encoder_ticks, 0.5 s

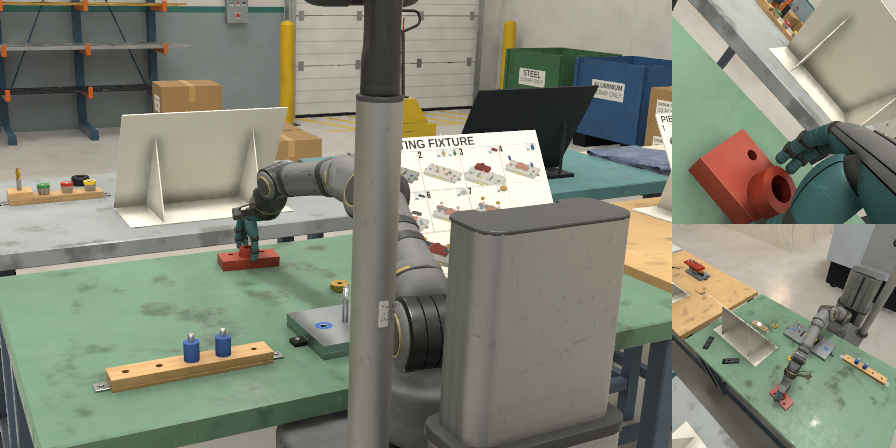R joints 12 50 26 57 -34 34 18, 713 28 36, 12 0 -99, 99 0 12, 56, tips 13 5 104, 20 73 105, 5 73 105. Torso joints 443. Base. Camera -873 612 578, 86 -43 -28, -44 -90 2
2183,2621,2349,2692,1666,2438,2258,56,13,5,104,20,73,105,5,73,105,443,0,0,2048

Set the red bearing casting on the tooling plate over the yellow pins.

2183,2620,2350,2692,1666,2438,2258,39,13,14,104,20,65,105,5,64,105,443,0,0,2048
